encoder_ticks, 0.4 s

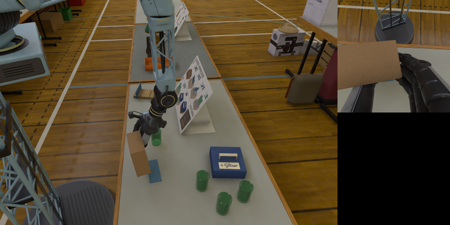R joints 30 68 5 111 -15 28 -80, 429 -186 132, -40 17 -90, 39 92 0, 0, tips 0 -10 175, 30 7 178, 0 10 178, -30 6 178. Torso joints 813. Base. Camera 208 -919 893, 35 70 -62, 89 -46 -1
2395,2823,2107,3306,1878,2368,1140,0,0,-10,175,30,7,178,0,10,178,-30,6,178,813,0,0,2048

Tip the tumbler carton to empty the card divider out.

2337,2771,2038,3477,1856,2041,1182,0,0,12,165,30,-2,174,0,-4,171,-30,-3,173,813,0,0,2048
